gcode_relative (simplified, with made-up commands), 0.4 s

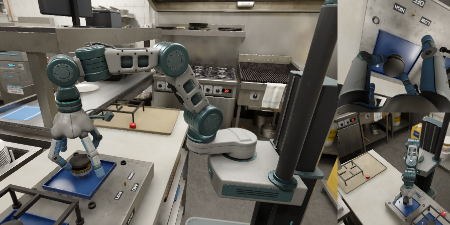R 581 292 1039, 0 0 -100, 51 86 0, 52, tips 0 -35 157, 100 0 155, 0 36 157, -97 0 156. Base. Camera 268 750 1400, 10 -92 -39, -99 -12 2

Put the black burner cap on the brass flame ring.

G91 G1 X-0.9 Y-0.6 Z-3.3 A0.0 B0.0 C0.0 S37.8
